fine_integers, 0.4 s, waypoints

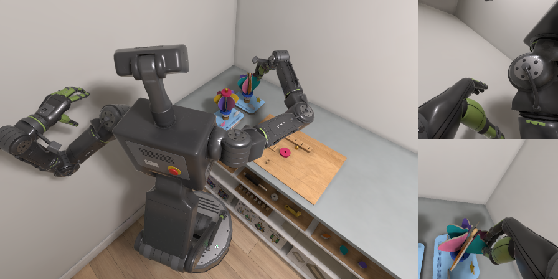R 641 -192 177, 2 16 -99, 91 41 8, 1, tips 15 38 124, 24 54 126, 7 54 125, -10 41 63, -21 39 58. L 11 344 373, 69 14 -71, -73 17 -66, 96, tips 15 12 123, 21 -106 124, 4 -106 125, -13 -107 122, -28 -104 102. Base. Camera -345 -292 879, 57 23 -79, 33 -94 -4
64147,-19241,17726,-16476,-25792,-2235,74,1481,3820,12405,2371,5421,12575,656,5367,12530,-958,4065,6340,-2093,3940,5754,1056,34355,37342,-16094,18128,-4929,9600,1503,1200,12308,2110,-10567,12423,399,-10622,12529,-1254,-10690,12154,-2815,-10438,10221,0,0,0

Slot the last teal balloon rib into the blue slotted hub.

64140,-19294,17705,-16520,-25771,-2236,812,1473,3434,12440,2379,5884,12588,657,5834,12534,-964,4074,6362,-2065,3940,5749,1007,34345,37345,-16064,18215,-4856,9600,1499,1197,12309,2112,-10566,12424,399,-10619,12530,-1257,-10691,12154,-2816,-10436,10223,1,1,2
